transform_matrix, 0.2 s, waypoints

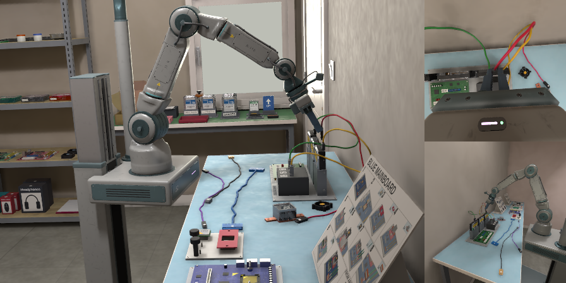R 638 41 221, 48 4 -88, 18 -98 5, 11. Base. Camera 754 -1696 571, -26 94 -22, 97 25 -5
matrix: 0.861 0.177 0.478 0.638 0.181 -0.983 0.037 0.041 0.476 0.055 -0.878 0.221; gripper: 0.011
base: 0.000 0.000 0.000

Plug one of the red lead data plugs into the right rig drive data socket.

matrix: 0.861 0.174 0.478 0.640 0.178 -0.983 0.036 0.041 0.477 0.054 -0.877 0.217; gripper: 0.000
